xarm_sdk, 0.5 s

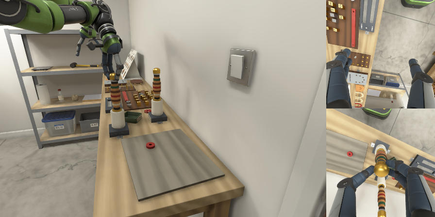R 583 200 244, 0 0 -100, -35 94 0, 22, tips 0 -20 144, 12 19 145, -12 20 146. L 535 709 297, 0 0 -100, -100 0 0, 126, tips 0 75 145, 12 -74 147, -12 -74 147. Base. Camera 475 -524 383, 37 85 -36, 92 -40 0
right.set_servo_cartesian([582.8, 199.8, 244.2, 179.9, 0.2, -159.4])
right.set_gripper_position(151)
right.move_thumb(0.0, -19.8, 143.7)
right.move_index(11.5, 19.4, 145.5)
right.move_middle(-11.5, 19.8, 145.8)
left.set_servo_cartesian([535.1, 708.6, 296.6, 179.8, -0.2, -90.0])
left.set_gripper_position(850)
left.move_thumb(0.0, 75.2, 145.4)
left.move_index(11.5, -74.1, 146.5)
left.move_middle(-11.5, -74.1, 146.5)
base.move(0.0, 0.0, 0.0)

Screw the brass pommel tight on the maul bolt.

right.set_servo_cartesian([581.6, 199.6, 247.3, 179.9, 0.1, -103.8])
right.set_gripper_position(186)
right.move_thumb(0.0, -22.4, 143.8)
right.move_index(11.5, 22.6, 145.6)
right.move_middle(-11.5, 22.9, 145.9)
left.set_servo_cartesian([534.1, 708.2, 297.2, 179.9, -0.1, -90.0])
base.move(-0.2, 0.0, 0.0)
